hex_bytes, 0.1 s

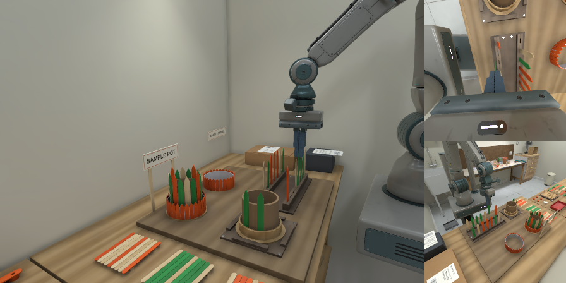R 245 190 686, -1 100 0, -84 -1 54, 1. Camera 363, -1 21 98, 100 4 0

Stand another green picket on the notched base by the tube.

8F87957C88077FD86EFFF
